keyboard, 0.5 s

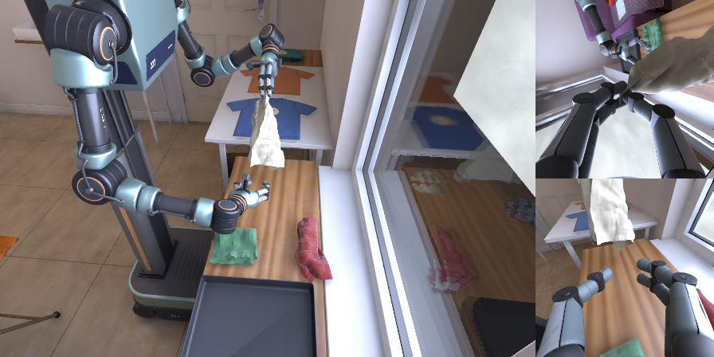R -31 676 733, 31 34 89, 94 0 -33, 34, tips 0 -26 146, 12 25 146, -12 25 146. L 0 452 940, -8 48 -87, 28 85 45, 0, tips 0 2 145, 12 -5 147, -12 -2 146. Base. Camera 846, 1 66 75, 100 -1 0

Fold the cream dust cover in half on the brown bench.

L> r2 s3 k11 q3 j6
